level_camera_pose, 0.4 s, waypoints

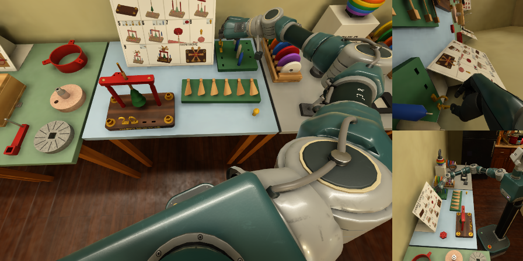R 131 468 683, -18 70 69, -98 -18 -8, 7, tips 15 31 124, 16 62 125, 6 44 74, -10 40 66, -22 39 59. Base. Camera 1380, 0 91 41, 100 0 0
R533617421482570569402482492007t500500500i500500500m500500500r500500500l500500500 B500500500

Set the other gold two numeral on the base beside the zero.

R531619421479570568402481489007t500501500m500499499
